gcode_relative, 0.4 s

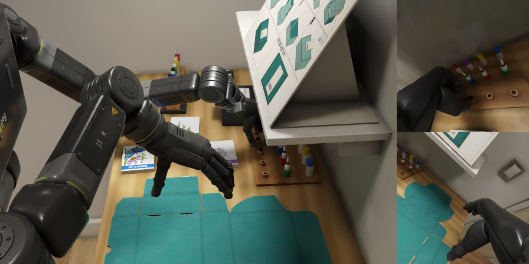R 408 -201 261, 0 0 -100, 100 0 0, 96, tips 15 -12 123, 21 106 124, 4 106 125, -13 107 122, -28 104 102. L 617 230 51, 9 0 -100, -96 -28 -9, 11, tips 15 -28 125, 15 -65 126, 6 -44 74, -10 -40 66, -22 -39 59. Base. Camera 384 -882 807, 5 84 -54, 99 -9 -5

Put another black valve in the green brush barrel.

T1 G91 G1 X0.0 Y0.0 Z0.0 A0.1 B0.1 C0.0 S96.0
T2 G91 G1 X-0.3 Y-0.3 Z-17.7 A0.3 B4.1 C0.0 S11.3
